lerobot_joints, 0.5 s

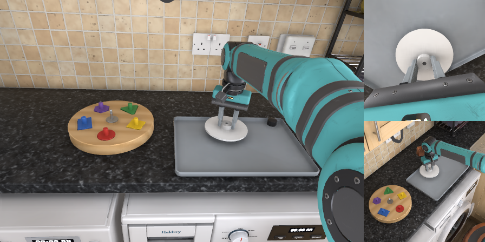R joints 1 4 96 0 79 23, 699 -12 42, 0 0 -100, 41 91 0, 33. Camera 49 201 476, 83 -8 -55, -7 -100 5
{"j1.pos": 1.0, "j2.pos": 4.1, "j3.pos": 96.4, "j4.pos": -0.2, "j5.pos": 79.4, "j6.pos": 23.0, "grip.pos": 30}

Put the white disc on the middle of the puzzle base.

{"j1.pos": -9.7, "j2.pos": 2.4, "j3.pos": 94.1, "j4.pos": -0.2, "j5.pos": 83.5, "j6.pos": 33.7, "grip.pos": 21}
